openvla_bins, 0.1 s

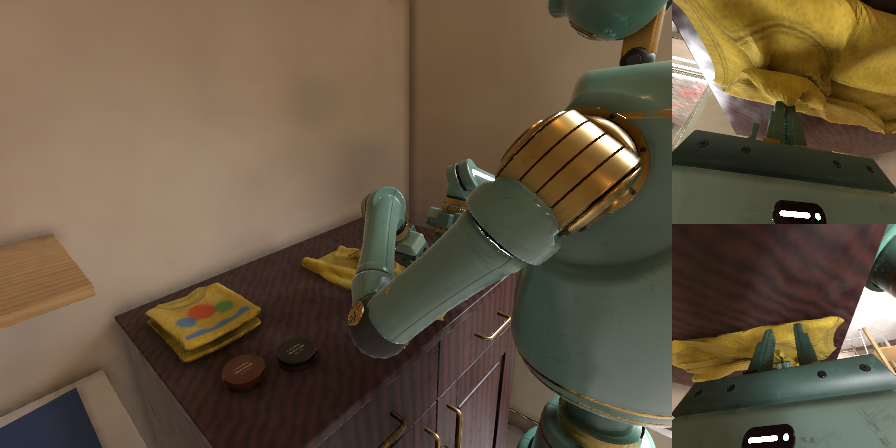R 264 87 962, -23 97 10, 69 24 -69, 27. L 183 106 916, 41 67 61, -69 -20 69, 3. Base. Camera 487, -6 -94 -35

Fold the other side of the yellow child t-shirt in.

128 128 128 128 128 128 63 131 130 130 128 128 128 5 128 128 128
